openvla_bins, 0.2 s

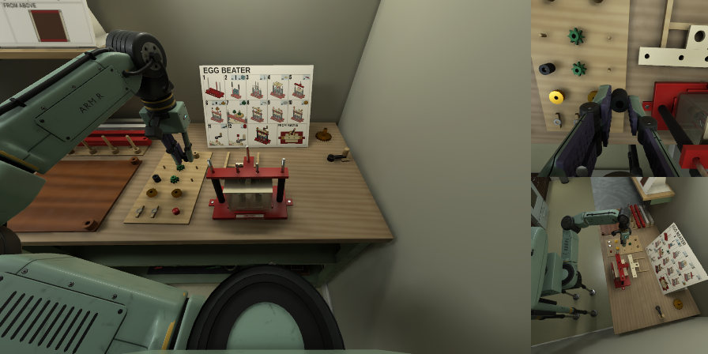R -233 -61 507, 0 66 75, 100 -1 1, 19. Base. Head 0 48. Camera 475, 0 -67 -74

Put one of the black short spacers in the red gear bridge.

148 115 99 128 128 128 18 128 128 128 128 128
